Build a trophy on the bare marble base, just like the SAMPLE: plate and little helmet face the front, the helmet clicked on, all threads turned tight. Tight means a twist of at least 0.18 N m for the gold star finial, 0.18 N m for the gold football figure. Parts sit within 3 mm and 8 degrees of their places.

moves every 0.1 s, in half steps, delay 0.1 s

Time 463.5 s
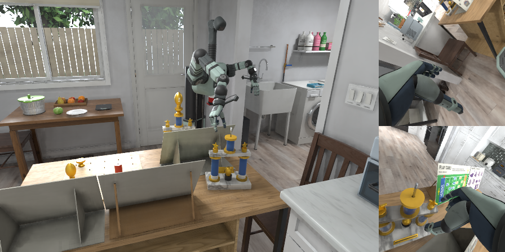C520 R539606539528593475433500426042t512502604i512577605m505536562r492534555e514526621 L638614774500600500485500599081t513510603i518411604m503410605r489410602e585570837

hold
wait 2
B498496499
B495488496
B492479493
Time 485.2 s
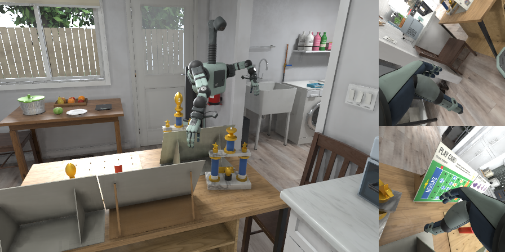C520 R507621527505600499454501411064t513501605i519578606m505577605r492534555e508542614 L638614775500600501484499599081t513510603i518411604m503410605r489410602e585570838

B498496498
B495488495
B491479492
B487470488
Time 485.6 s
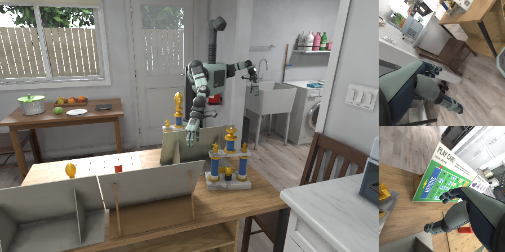C520 R505620527505600498453501412064t513501605i519578606m505577605r492534555e505542613 L637615774500600500485500599081t513510603i518411604m503410605r489410602e583570837

B483462484
B480454481
B477448478
B475443476
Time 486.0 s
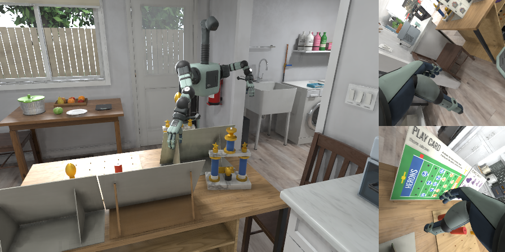C520 R480621521505600498450501414064t513501605i519578606m505577605r492534555e485542607 L623614762500600500489500599081t513510603i518411604m503410605r489410602e572570828

B473439474
B472436473
B471435473
B471435473
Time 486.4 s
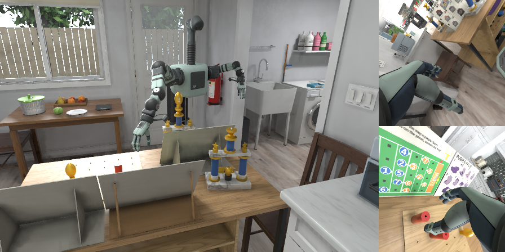C520 R440621514505600498443501418064t513501605i519578606m505577605r492534555e450542599 L599614744500600500497500600081t513510603i518411604m503410605r489410602e554570813

B471436473
B473439474
B475444476
B477449479
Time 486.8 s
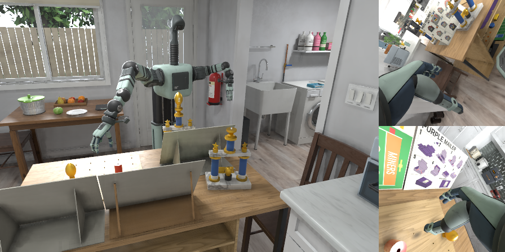C520 R395621509505600498437501422064t513501605i519578606m505577605r492534555e413542594 L572614726501600501504499600081t513510603i518411604m503410605r489410602e533570799

B480454481
B484462484
B487470487
B491479492
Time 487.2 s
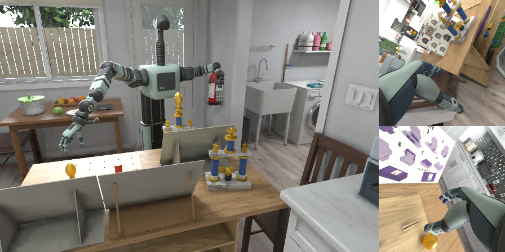C520 R363621509505600497433501426064t513501605i519578606m505577605r492534555e386542592 L552614715501600500510499599081t513510603i518411604m503410605r489410602e518570789

B495488495
hold
hold
hold
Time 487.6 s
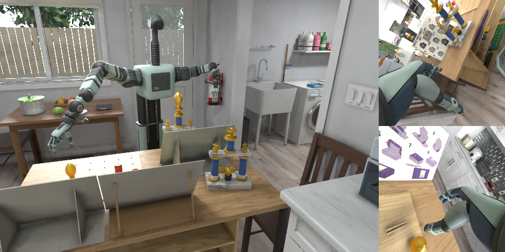C520 R353621509505600497431501427064t513501605i519578606m505577605r492534555e378542592 L546614712501600500512499599081t513510603i518411604m503410605r489410602e513570787

hold
hold
hold
hold
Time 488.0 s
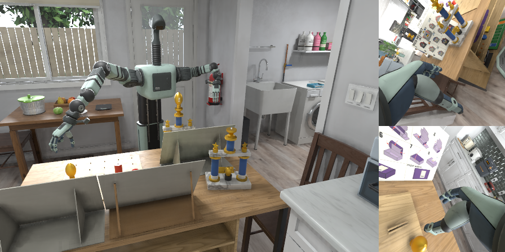C520 R354621509504600497432501427064t513501605i519578606m505577605r492534555e378542592 L547614712501600500512500599081t513510603i518411604m503410605r489410602e513570787

hold
hold
R489512536500504500500
R476528568501508503500
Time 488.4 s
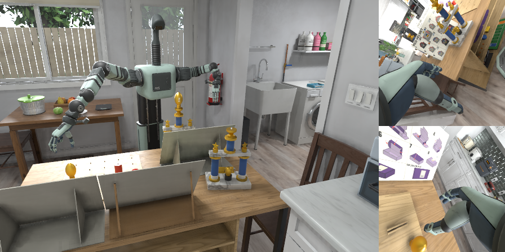C520 R354621509504600497431501427064t513501605i519578606m505577605r492534555e378542592 L547614712501600500512500599081t513510603i518411604m503410605r489410602e513570787

R470542581503510503500
R472552575503510503500
R476562568501510503500
R478568564501510503500
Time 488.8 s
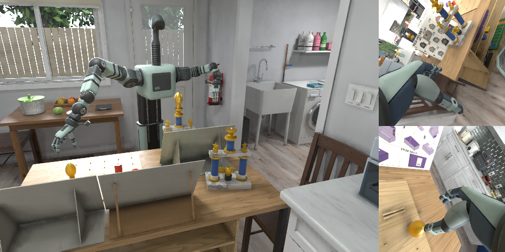C520 R348629523502600498427501432064t513501605i520578606m505577605r492534555e371538596 L546614712501600500512500599081t513510603i518411604m503410605r489410602e513570787

R481570559503510503500
R481566555503510503500
R487542534
hold
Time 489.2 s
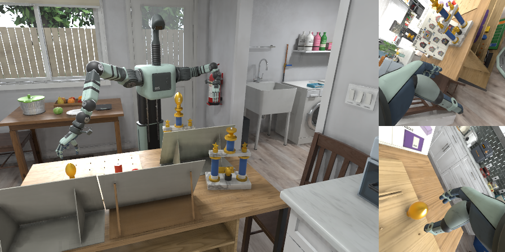C520 R344644535500600500422500437064t513501605i520578606m505577605r492534555e367543596 L547614712501600500512500599081t513510603i518411604m503410605r489410602e513570787

R501500503
R501498503
R500498500
R502506482
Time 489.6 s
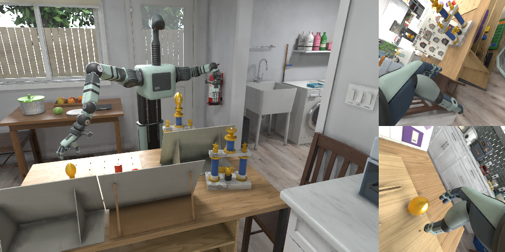C520 R344646537500600500422500438064t513501605i520578606m505577605r492534555e367544596 L547614712501600500512500599081t513510603i518411604m503410605r489410602e513570787

R503516463
R503526465
R501530477
R501530492
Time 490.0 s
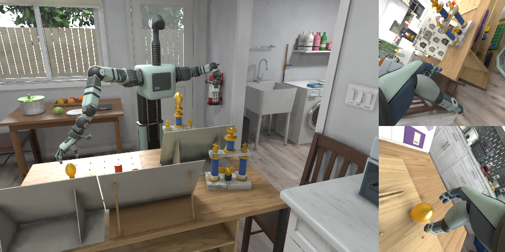C520 R344649531500600500422500438064t513501605i520578606m505577605r492534555e370549593 L547614712501600500512500599081t513510603i518411604m503410605r489410602e513570787

R500528500
R499528504
R499530502t500502500m500498500
R497530501t500505500i500497500m500495500
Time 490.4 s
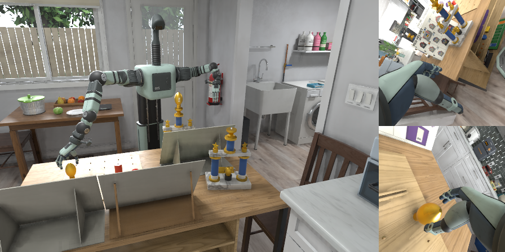C520 R345656530500600500422500438064t513501605i520578606m505577605r492534555e372555591 L547614712501600500512500599081t513510603i518411604m503410605r489410602e513570787

R499528502
R499518502t500505500m500495500
Rt500505500i500497500m500495500
R499500502t500499500i500497500m500495500
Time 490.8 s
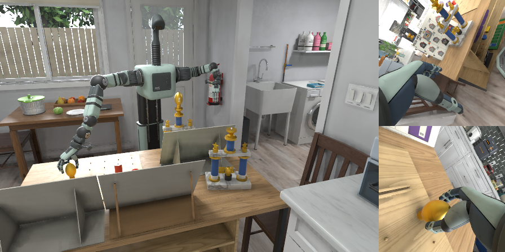C520 R344662530500600500422500438056t513505605i519576606m505573605r492534555e373560590 L547614712501600500512500599081t513510603i518411604m503410605r489410602e513570787

R499500502t500498500i500497500m500495500
Ri500497500m500495500
Ri500497500m500495500
Ri500497500m500495500
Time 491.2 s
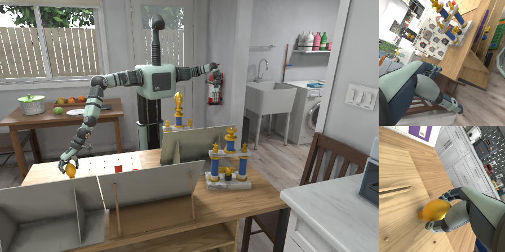C520 R345662530500600500422500438052t513505605i519572606m505567605r492534555e373561590 L547614712501600500512500599081t513510603i518411604m503410605r489410602e513570787

Ri500496500m500500499
Rm500501500
Ri501496500
Ri501495500
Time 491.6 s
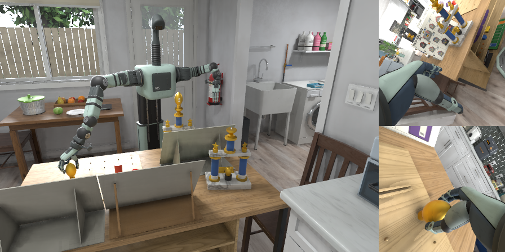C520 R344662530500600500422500438050t513504604i519568606m505566605r492534555e373561590 L547614712501600500512500599081t513510603i518411604m503410605r489410602e513570787

Ri500495500
Ri500497500
Rt500509500i499496499m500496499
Rt501518499i499493499m500492498r500500498
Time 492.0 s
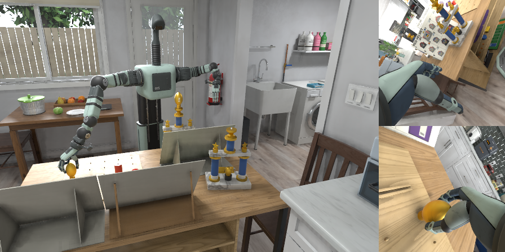C520 R344662530500600500422500438049t513504604i520565606m505566606r492534555e373561590 L547614712501600500512500599081t513510603i518411604m503410605r489410602e513570787

R499494502t501524498i499489498m500489497
R501470503r500500497
R504444501499496502500t501523497i499487497m500489497
R513430500500482500500r500500498
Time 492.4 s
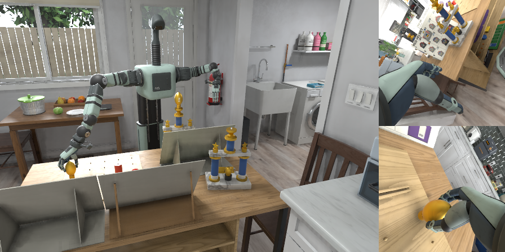C520 R345659530500600500422500438044t512507605i520564606m505564605r492534553e373559590 L547614712501600500512499599081t513510603i518411604m503410605r489410602e513570787

R521426498500470500500t502523497r500500498
R526428498500464500500r500500498
R528430496500462500500
R528434498502462501500r500500498
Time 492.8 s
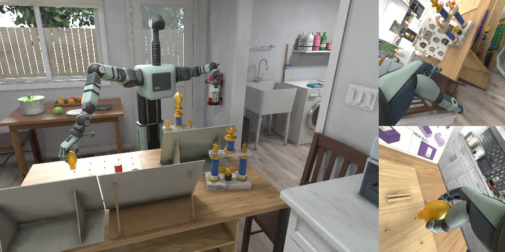C520 R349644529499600500437499422044t512507605i520564605m505564605r492534550e369545594 L547614712501600500512500599081t513510603i518411604m503410605r489410602e513570787

R528432496502462501500
R528432496501462498500
R528434498501462498500r500501499
R528434496500462500500
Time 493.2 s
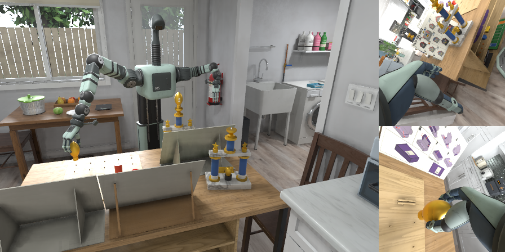C520 R355630528499600500461500408044t512507605i520564605m505564605r492534549e367533600 L547614712501600500512499599081t513510603i518411604m503410605r489410602e513570787

R531434495500462500500
R533434496500462500500e493466527
R533434496500462500500r500501499
R533436496500462500500
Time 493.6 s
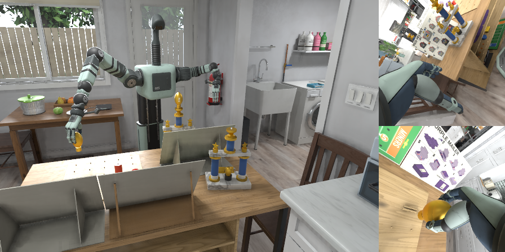C520 R362616527498600499488499401044t512507605i520564605m505564605r492535548e366524606 L547614712501600500512499599081t513510603i518411604m503410605r489410602e513570787

R533438496503462499500
R535438496503462499500
R537438495500462500500
R540438494500462500500
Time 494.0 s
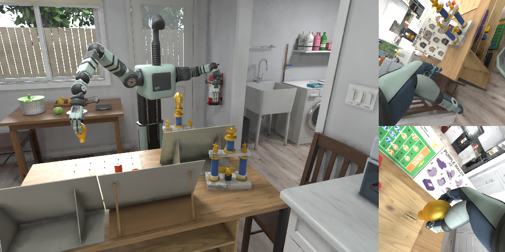C520 R369603526498600500516500401044t512507605i520564605m505564605r492536547e367519610 L547614712501600500512500599081t513510603i518411604m503410605r489410602e513570787

R540440494500462500500
R540440494500462500500
R539440496501462498500
R541440496501462498500
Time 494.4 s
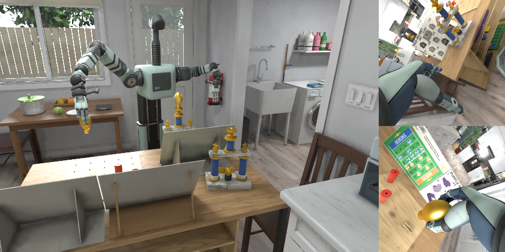C520 R377591524498600499543500410044t512507605i520564605m505564605r492536547e368516612 L547614712501600500512500599081t513510603i518411604m503410605r489410602e513570787

R542442494500462500500
R544448493500462500500
R546454494500462500500
R553466492500462500500
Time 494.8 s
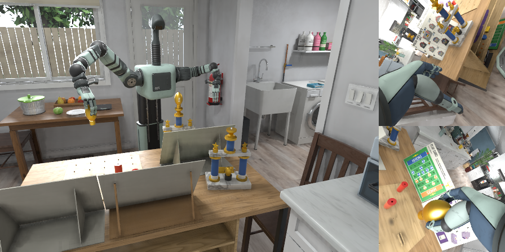C520 R386579523498600499566500425044t512507605i520564605m505564605r492536547e370516611 L547614712501600500512500599081t513510603i518411604m503410605r489410602e513570787

R557480493500466500500
R537492497501478498500
R513496500
Rt503523497
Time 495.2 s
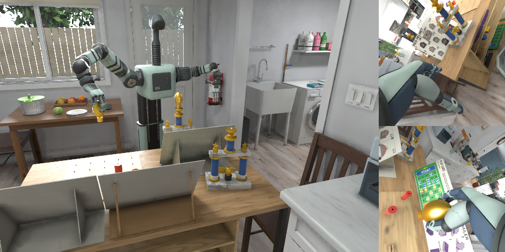C520 R396576521498600499580501440044t512507605i520564605m505564605r492536547e373519607 L547614712501600500512499599081t513510603i518411604m503410605r489410602e513570787

R497498503500500500500
hold
hold
B501503500
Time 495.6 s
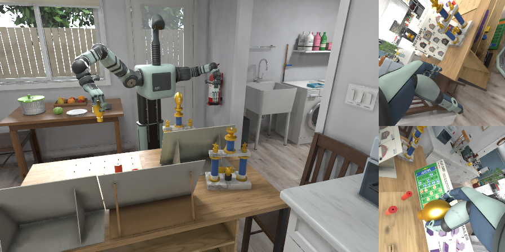C520 R395576521498600499580501440044t513507605i520564605m505563605r492536547e373520606 L547614712501600500512500599081t513510603i518411604m503410605r489410602e513570787

B502509500
R501498504 B504517500
B506524500
B508530500
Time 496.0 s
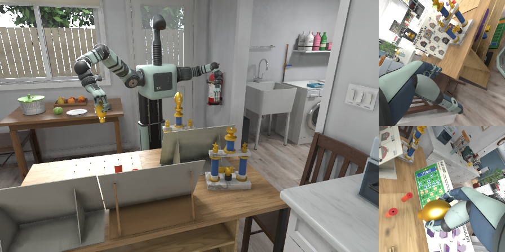C520 R399576523499600499580501440044t514506605i520564605m505563605r492536547e376520607 L550614713501600501512499599081t513510603i518411604m503410605r489410602e516570788

B509536500
B511542500
B512548500
B513553500
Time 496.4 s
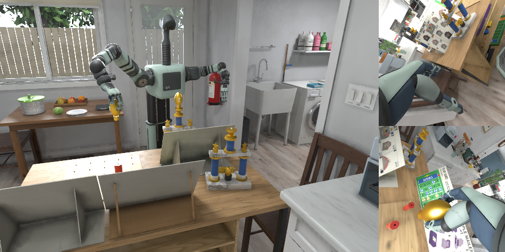C520 R415576528498600499580501440044t514506605i520564605m505563605r492536547e391520612 L566614719501600500512499599081t513510603i518411604m503410605r489410602e531570793

B514557500
B516562500
B517565500
Rt501523496i499488498 B517568500
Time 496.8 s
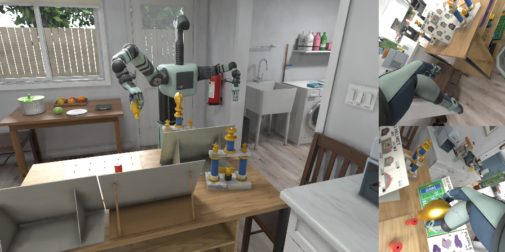C520 R439576537498600499580501440044t514507605i520564605m505563605r492536547e414520620 L590614727501600500512499599081t513510603i518411604m503410605r489410602e554570801

B517570500
B518571500
B518571500
B518572500
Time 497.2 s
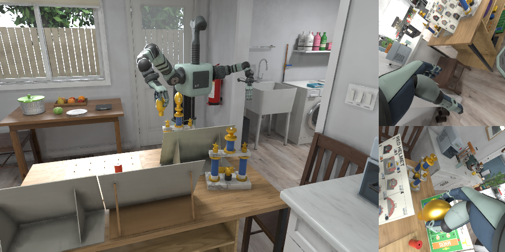C520 R468576547498600499580501440044t513507604i521564605m505563605r492536547e442520630 L619614737501600500512500599081t513510603i518411604m503410605r489410602e582570811

B518572500
B518570500
B517568500
B516565500
